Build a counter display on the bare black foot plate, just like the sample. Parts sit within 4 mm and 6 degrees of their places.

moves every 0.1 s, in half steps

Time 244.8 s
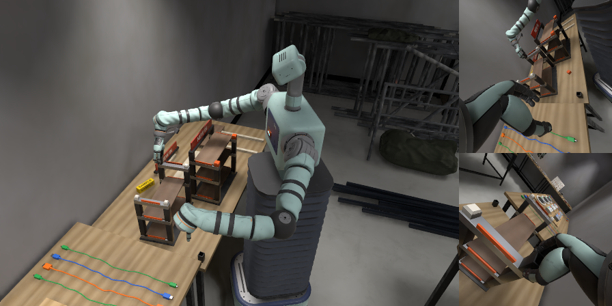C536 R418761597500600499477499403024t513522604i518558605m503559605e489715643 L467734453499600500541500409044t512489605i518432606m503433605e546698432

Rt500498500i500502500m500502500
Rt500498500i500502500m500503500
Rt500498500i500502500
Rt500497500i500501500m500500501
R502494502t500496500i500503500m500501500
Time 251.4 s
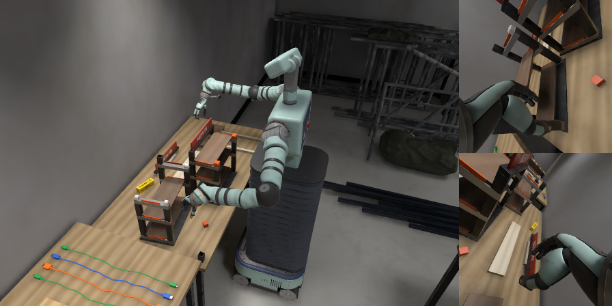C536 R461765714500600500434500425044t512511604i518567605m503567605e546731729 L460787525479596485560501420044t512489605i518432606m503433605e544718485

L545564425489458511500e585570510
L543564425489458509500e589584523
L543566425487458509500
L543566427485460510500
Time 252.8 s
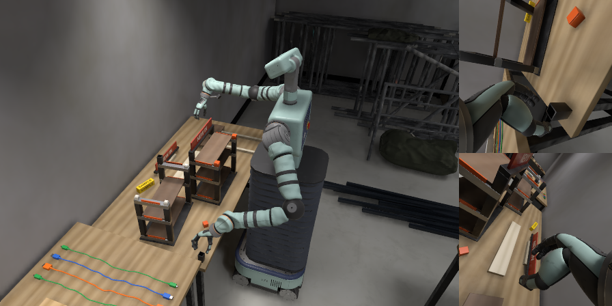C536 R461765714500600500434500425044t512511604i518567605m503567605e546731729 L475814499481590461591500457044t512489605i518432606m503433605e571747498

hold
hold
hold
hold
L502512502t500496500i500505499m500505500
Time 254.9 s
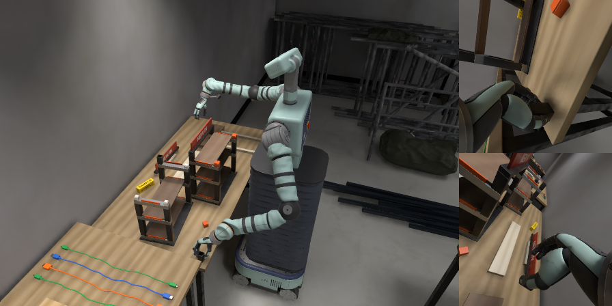C536 R461765714500600500434500425044t512511604i518567605m503567605e546731729 L475826499481590461590500457020t513476604i517443605m503443605e569753502

hold
hold
hold
L500496502
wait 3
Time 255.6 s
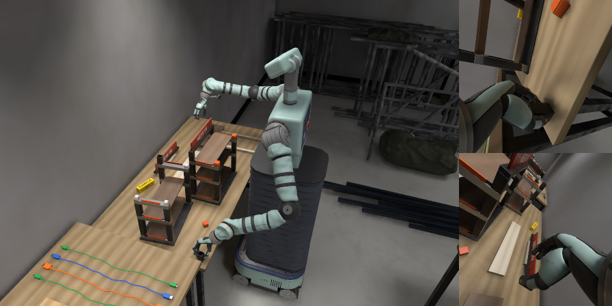C536 R461765714500600500434500425044t512511604i518567605m503567605e546731729 L475826499481590461590500457020t513476604i517444605m503443605e568753502

L502472500
L498442502
L487412507
L473390513500498502500
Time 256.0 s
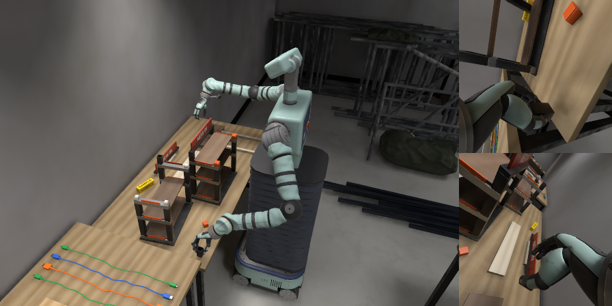C536 R461765714500600500434500425044t512511604i518567605m503567605e546731729 L473815500481590461591500457020t513476604i517444605m503443605e570749499

L462384518500496500500e480474478
L452384523500496500500
L448384525500496500500
L448384525500494500500
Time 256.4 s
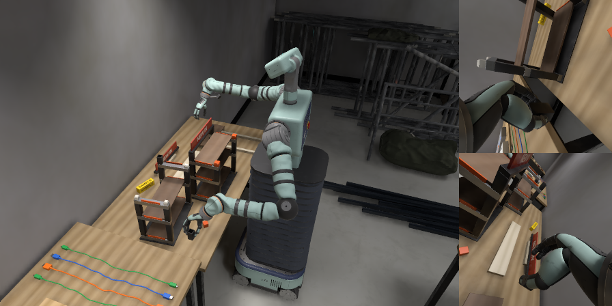C536 R461765714500600500434500425044t512511604i518567605m503567605e546731729 L465793504482590460592500460020t513476604i517444605m503443605e562742494

L448384525
L448384525500496502500
L450390525500494502500
L454400523
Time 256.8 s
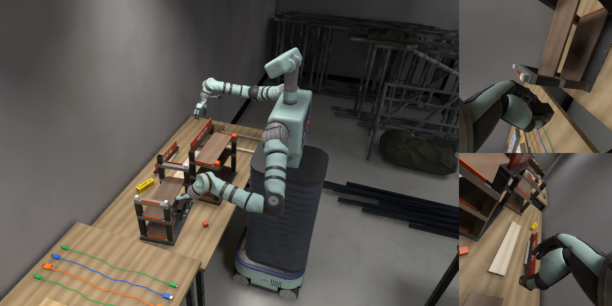C536 R461765714500600500434500425044t512511604i518567605m503567605e546731729 L451766510484590460593501464020t513476604i517444605m503443605e547732489

L464426518500496500500t501485496m501504500
L471450515
L460462520500496500500
L440466528500494500500e425478515
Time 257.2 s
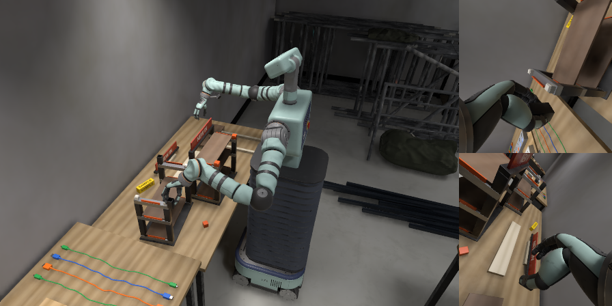C536 R461765714500600500434500425044t512511604i518567605m503567605e546731729 L443754514485590459594500467021t512476604i518444605m504443606e534723488

L413472539500492502500e399488534
L394482549500492502500e385504554
L387490551500490502500e383520572
L393494553500490502500e392526583
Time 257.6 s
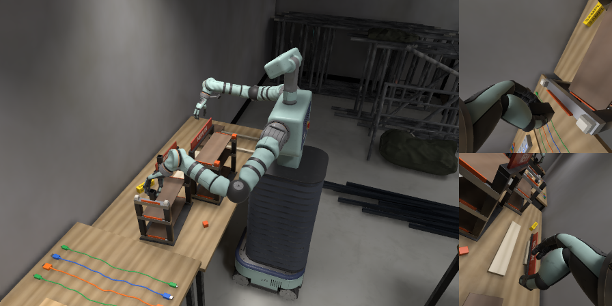C536 R461765714500600500434500425044t512511604i518567605m503567605e546731729 L421750523489590458597500474021t512476604i518444605m504443606e511724499

L414494547500494502500
L435496537500496502500
L454506525
L468514519500498502500
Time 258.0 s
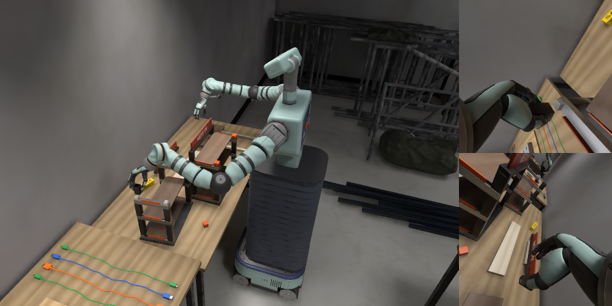C536 R461765714500600500434500425044t512511604i518567605m503567605e547731729 L406750530491590458598500478021t512476604i518444605m504443606e497726513

L483514512
L494510505
L502504502
L504500502
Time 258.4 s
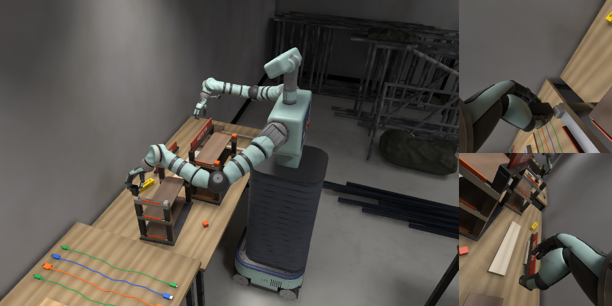C536 R461765714500600500434500425044t512511604i518567605m503567605e547731729 L402753532491590458598500479021t512476604i518444605m504443606e495727515

Lt503485495m500505498
hold
hold
hold
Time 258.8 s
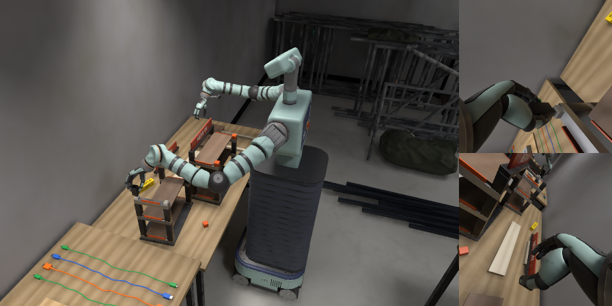C536 R461765714500600500434500425044t512511604i518567605m503567605e546731729 L402753532490590458598500479020t513476604i518444605m504443605e495728515

L504498500
L504502502498498502500
L504506502496498502500
L502506502
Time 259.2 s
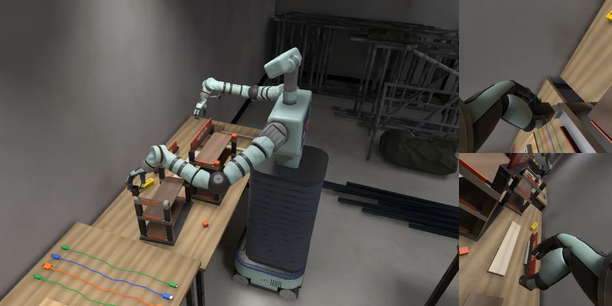C536 R461765714500600500434500425044t512511604i518567605m503567605e546731729 L402754532490590457598501479020t514476604i518444605m504443605e495728515

L502506502
L502506500
L502508500
L504506502
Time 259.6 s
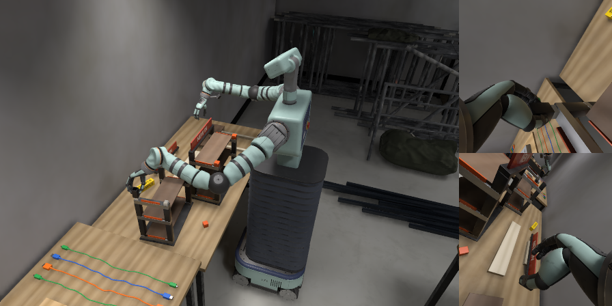C536 R461765714500600500434500425044t512511604i518567605m503567605e546731729 L402757532490589456598501479020t514476604i518444605m504443605e495729516

L504506502
L502508500t501485496m500504499
L502508500
L502506500
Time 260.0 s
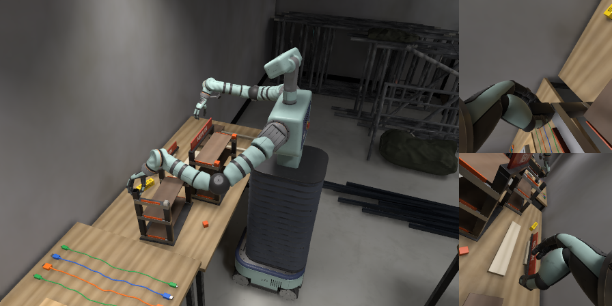C536 R461765714500600500434500425044t512511604i518567605m503567605e546731729 L402759532490589456598501479020t513476604i518444605m504443605e496730516

L502506500
hold
hold
R507506507504490498500t500503500i500498500m500498500 Lt501488497i500508498m500503499
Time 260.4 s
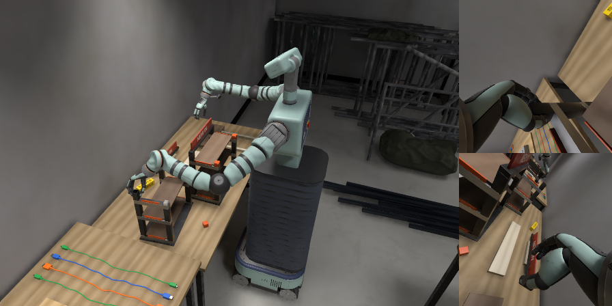C536 R461765714500600500434500425044t512511604i518567605m503567605e546731729 L402760532490589456598501479020t513476604i518444605m504443605e496731516

R514518515509476493500t500506500i500495500m500495500 Lt500496499i500503499m500501499
R518530522515462490500 Lt500501500i500499500m500499500
R523536530521452490500t500504500i500495500m500495500 Lt500501500i500499500m500499500
R527542533525446489500t500501500i500499500m501500500 Lt500502500i500498500m500498500
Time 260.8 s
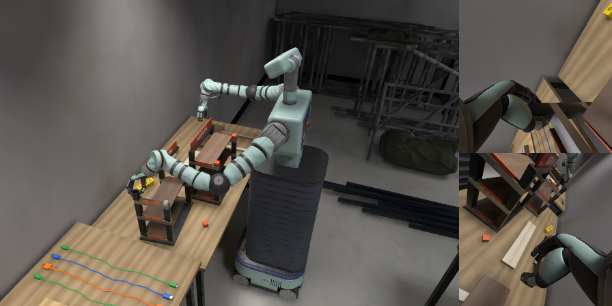C536 R464770718504600508452509413034t513516604i518563605m503563605e542729726 L402761532490589456598501479023t512478604i518443605m504442605e496731516

R530544535527444491500t501506500i500496500m500498500 L504494500t501500500i499500500m500499500
R529544533527444493500t500499500i500500501m500500501 L504480500t500503500i500497500m500497500
R531544533528444497500t500505499i500496499m500497499 L504462502t500509500i500491500m500492500
R532544535528444499500t500499500i501500500m500499500 L504444502t500510500m500492500
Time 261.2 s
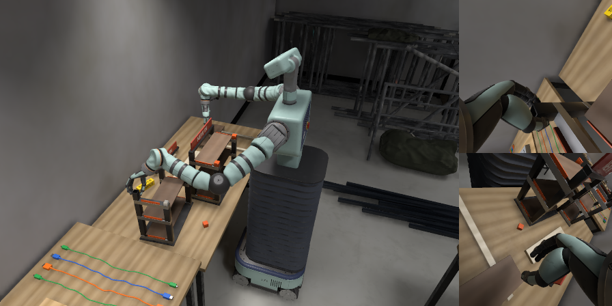C536 R471782728500595532498532405029t513519604i518560605m504561605e540730724 L402757532490589456598501479031t513482605i517439605m504438605e496729515

R532544537528444503500i500501500 L504434502
R534546537527444505500i500501501 L502440502
R534546537527444509500 L502456500i500499500
R534546537525442512500 L504476500
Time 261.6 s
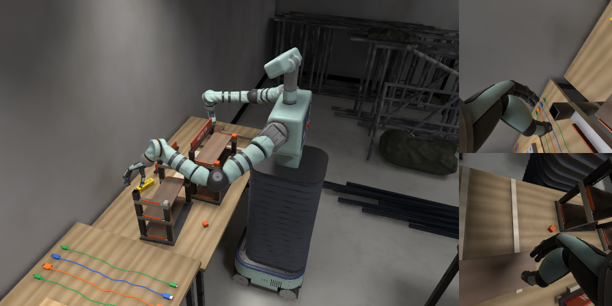C536 R477792736479586547534551421029t513518604i518560606m504560605e547736726 L402746532490589456598501479044t513489605i518433605m504433605e494725515

R534546537523444514500 L504490502
R534546537522444518500
R534546541520444520500 L502496500
R534546541518444520500
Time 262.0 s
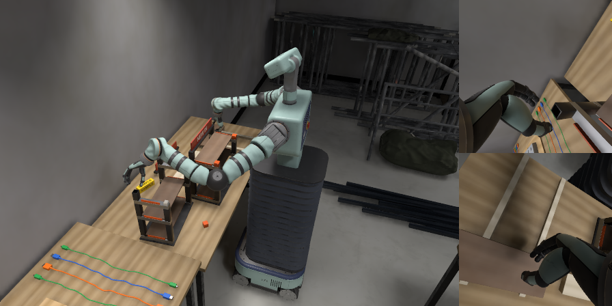C536 R482801744452575546553566447029t513518604i518560606m504560605e561743731 L402745532490589456598501479044t513489605i518433605m504433605e494724515

R532546541516444521500
R528548535512452519500
R523546526508464517500
R514530515503480510500
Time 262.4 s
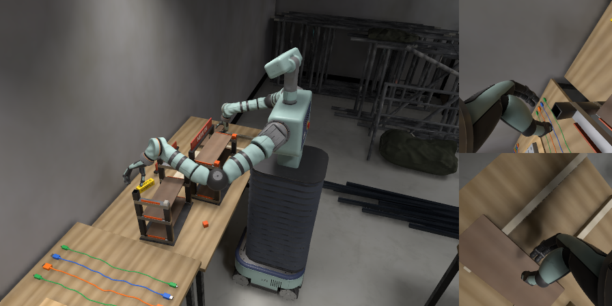C536 R487813752426561528557579478029t513518604i518560606m504560605e574747733 L402745532490589456598501479044t513489605i518433605m504433605e493724515

R504512504
R502504498
R502500500
R502500500
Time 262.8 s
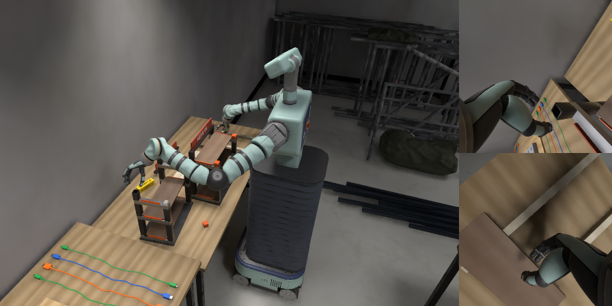C536 R488816752424560526557580480029t513518604i518560606m504560605e575748733 L402745532490589456598501479044t513489605i518433605m504433605e493724516

hold
hold
hold
hold
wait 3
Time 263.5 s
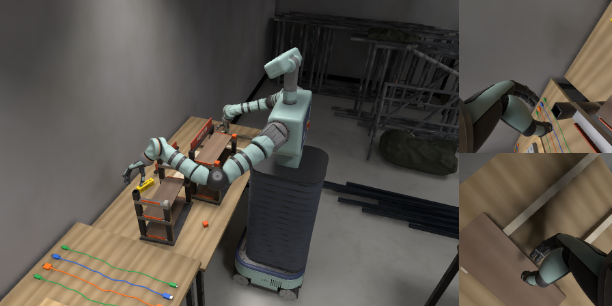C536 R488816752425560526557580480029t513518604i518560606m504560605e574748733 L402745532490589456598501479044t513489605i518433605m504433605e493724515

R500512498
R500528498
R500534498
R502530500
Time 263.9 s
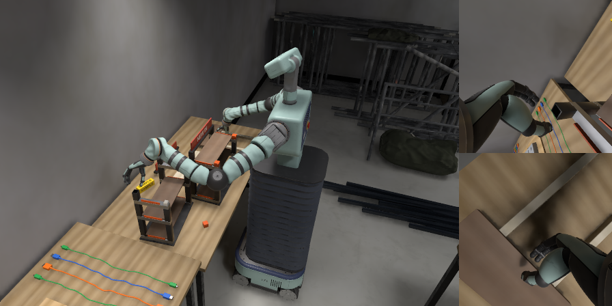C536 R487822752425560526557580480029t513518604i518560606m504560605e573750730 L402745532490589456598501479044t513489605i518433605m504433605e493724515

R500522500
R498514500
R494506501
R488500505
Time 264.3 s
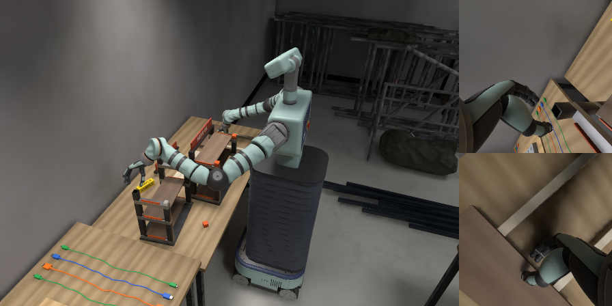C536 R486825752424560526557580480029t513518604i518560606m504560605e570752728 L402745532490589456598501479044t513489605i518433605m504433605e493724515

R483498508
R479498508
R480498506
R484498506
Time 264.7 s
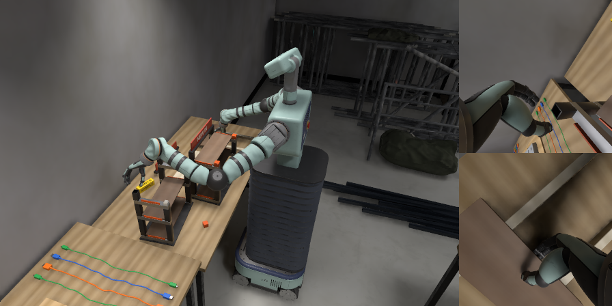C536 R482825754425560526557580480029t513518604i518560606m504559605e565751727 L402745532490589456598501479044t513489605i518433605m504433605e493724516

R490498503m500502500
R494498503t500502500i500495499m500498500
Rt500504500i500493499m500496500
Ri500494500
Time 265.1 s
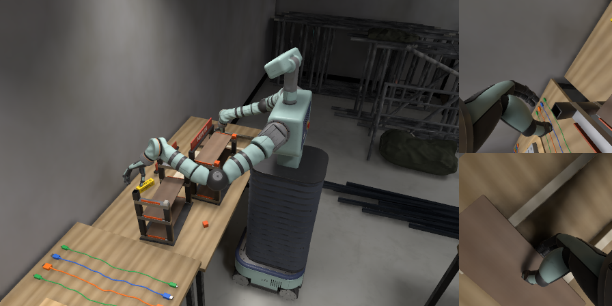C536 R480825754425560526557580480024t513520604i518556605m504557605e562751725 L402745532490589456598501479044t513489605i518433605m504433605e493724515

Rt500504500i500501500m500496500
Rt500504500m500496500
Rm500496500
Rt500503500m500496500
R502496500t500504500m500501500
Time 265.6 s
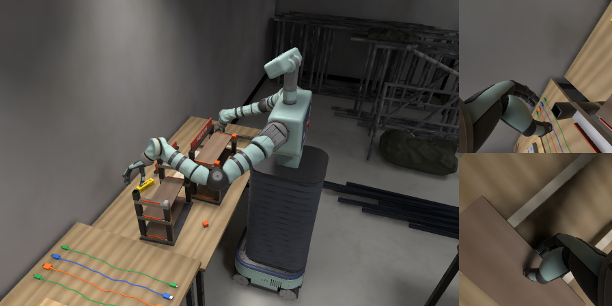C536 R480825754425560526557580480017t513525604i518557605m504552605e562751726 L402745532490589456598501479044t513489605i518433605m504433605e493724515

Rm500501500
Rt500504500
Rt500503500
Rt499504500
Rt500502499i500498499m500498499
Rt501509496i500493498m500495498
Rt502516493i499489497m500493497
Rt502517493i499489497m500493497
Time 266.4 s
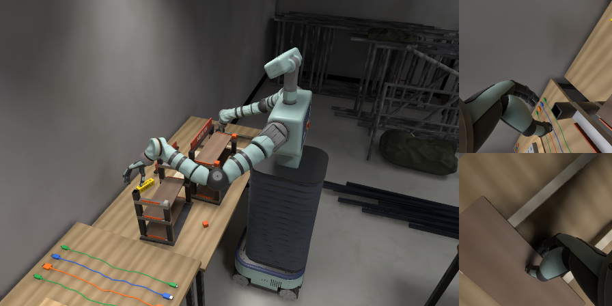C536 R480825754424560526556580480008t513532603i517553604m503552605e562751726 L402745532490589456598501479044t513489605i518433605m504433605e493724515

hold
Ri500492498
R502496500500500500500
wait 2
R502480500
R502460500
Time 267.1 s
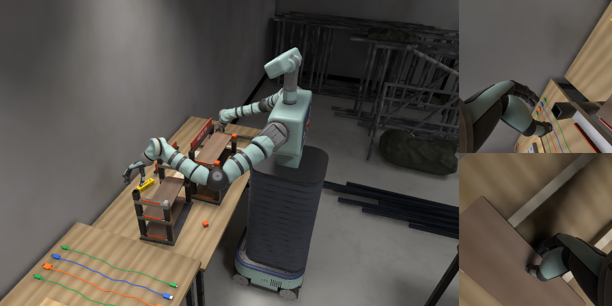C536 R480824754424560527556580480007t513533603i518552604m503552605e563750726 L402745532490589456598501479044t513489605i518433605m504433605e493724515

R502438500i499492497m501493497
R502418500
R502406496
R501402488
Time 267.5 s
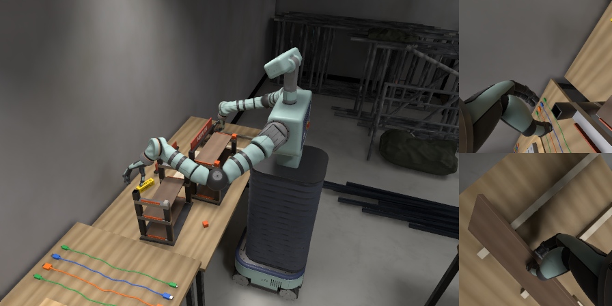C536 R480808754424560527556580480004t514534603i517551603m504551604e568745733 L402745532490589456598501479044t513489605i518433605m504433605e493724515

R495402472500504500500
R490406457498506498500
R485412447498506498500
R484416443500508498500
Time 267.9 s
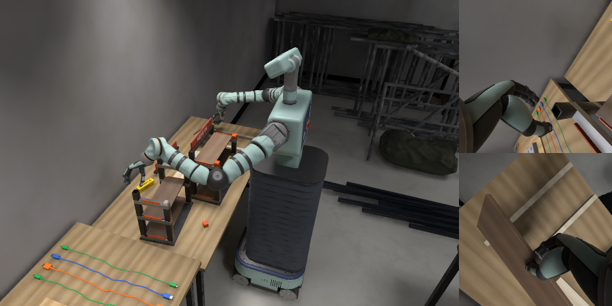C536 R479791747426561528557579478004t515534603i517551603m504550604e568738737 L402745532490589456598501479044t513489605i518433605m504433605e493724515

R484416439498508496500t499514494
R484416439498508496500
R486416439498508498500
R486416439498508498500
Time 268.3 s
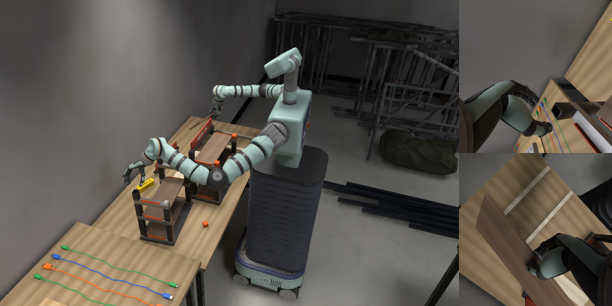C536 R475771733429563533557578473004t514534603i517551603m504550604e561730738 L402745532490589456598501479044t513489605i518433605m504433605e493724515

R484416439498508498500
R484418439498508496500
R486422443498506496500
R487430449498506498500
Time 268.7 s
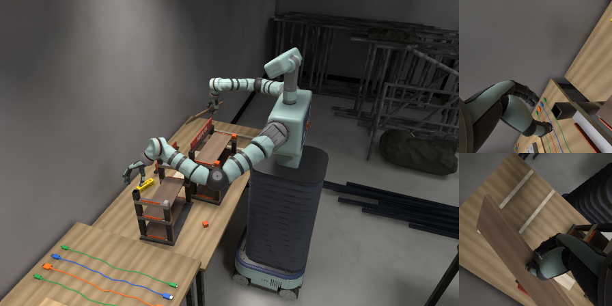C536 R472756722433565536557576469004t514534603i517551603m504550604e551720737 L402745532490589456598501479044t513489605i518433605m504433605e493724515

R492446461500506500500
R495462474500504500500
R499478486
R502490496
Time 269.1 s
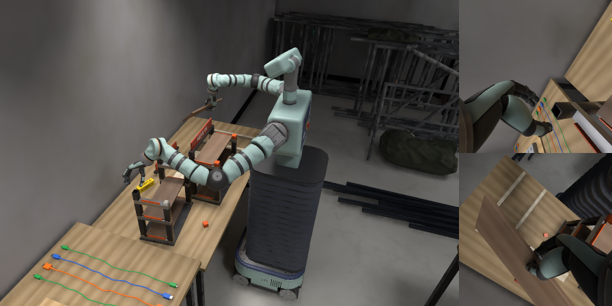C536 R470746714434565538556576467004t514534603i517551603m504550604e546714735 L402745532490589456598501479044t513489605i518433605m504433605e494724515

hold
hold
hold
hold
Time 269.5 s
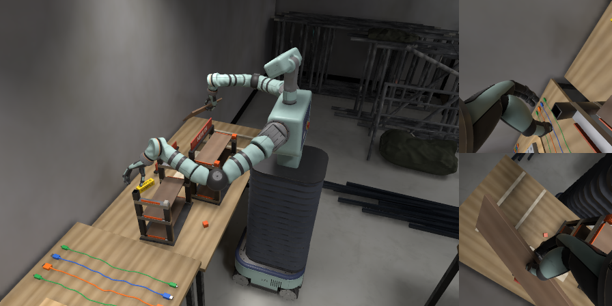C536 R470746714434565538556576467004t514534603i517551603m504550604e546714735 L402745532490589456598501479044t513489605i518433605m504433605e494724515

Rt498514494i501493498
R504498502
hold
hold
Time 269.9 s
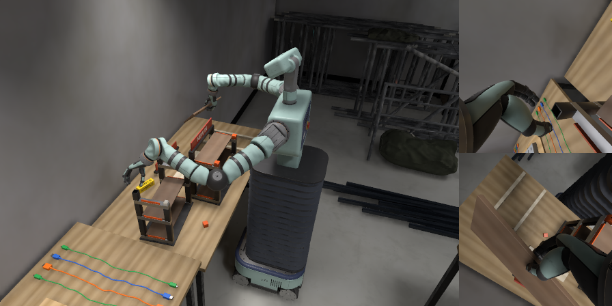C536 R470746714434565538556576467004t513534603i518551603m504550604e547714735 L402745532490589456598501479044t513489605i518433605m504433605e494724515

hold
R504490500 L504490502
R504476500e500470500 L504476502500498502500e499486506
R504460500e504442500 L504460500e501470508
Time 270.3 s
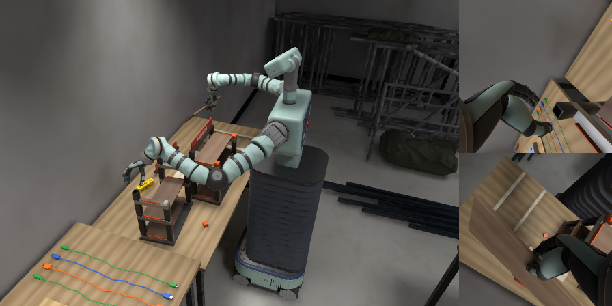C536 R470744714434565538556576467004t513534603i518551603m504551604e547711735 L402743532490589456598501480044t513489605i518433605m504433605e493723515

R504448500e504428498 L504448500e501458510
R506446499e504432496 L506446499e499458512
R504450500e502440496 L504450500e499458512
R502456502e501446494 L502456502e499460510
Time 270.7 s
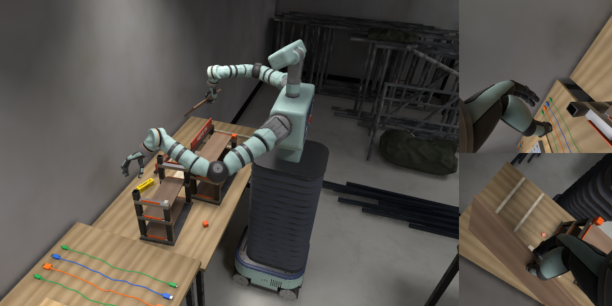C536 R470733714434565538556576467004t513534603i518551603m504551604e548696735 L402731532490589457598502480044t513489605i518433605m504433605e494714517

R500460502e501452494 L500462502e499464510
R502464500e502454496 L500466502e499466510
R502474500e502460496 L502474502e501472510
Re500478496 L504488500e501488508
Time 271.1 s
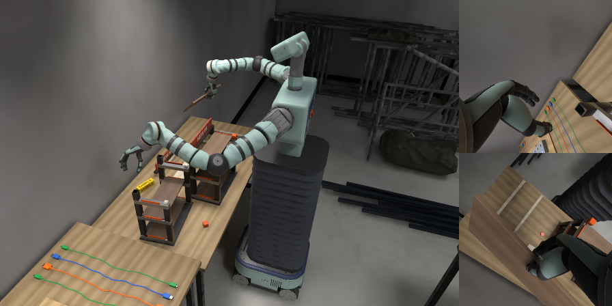C536 R470726714434565538556576467004t513534603i518551603m504551604e548685734 L402725532490589456598502480044t513489605i518433605m504433605e494706519

Le499500506
R504500500t501514494i499495499m500493498
hold
hold
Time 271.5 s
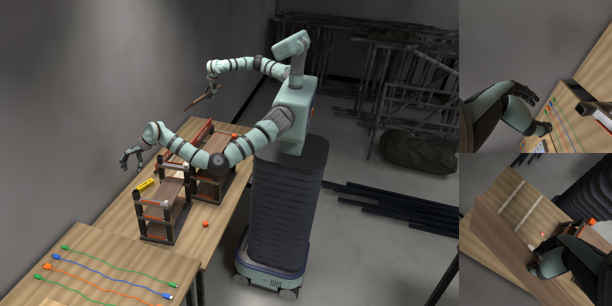C536 R470726714434565538556576467004t513534603i518551604m504551604e549685734 L402725532490589456598502480044t513489605i518433605m504433605e494706519

Rt500515494i500493498 B500501501
B501506509
B501516522
B502527537
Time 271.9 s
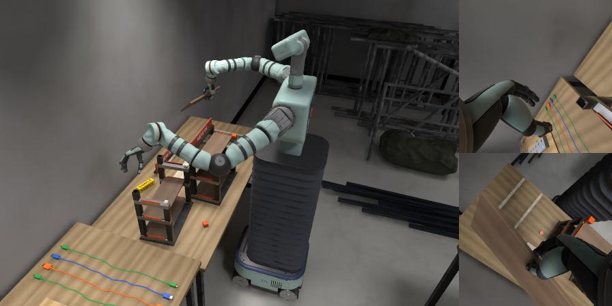C536 R466727710433565535557576468004t514534603i518551604m504550605e544685730 L404724526491589455599502483044t513489605i518433605m504433605e496706513

B502536550
B502544560
B502549567
B503551570
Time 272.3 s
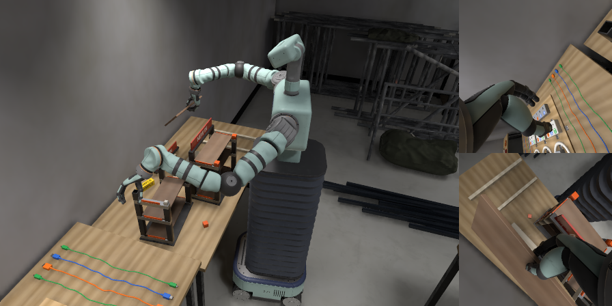C536 R444727669428565524562576479004t514534603i518551604m504550605e517685704 L415725477499589455600501501044t513489605i518433605m504433605e509706483

B502551570
B502549567
B502544561
B502537552
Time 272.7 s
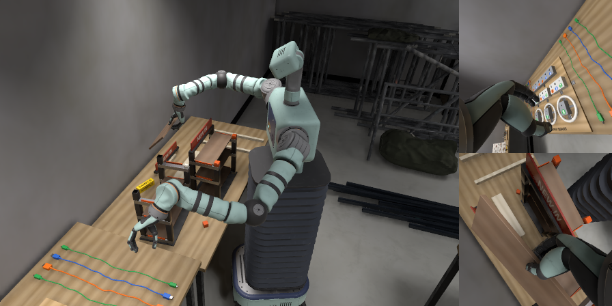C536 R429726620425565509565576493004t514534603i518551604m504550605e493685670 L440725426508590456598502521044t513489605i518433605m504433605e530706451

B501528539
B501518525
hold
hold
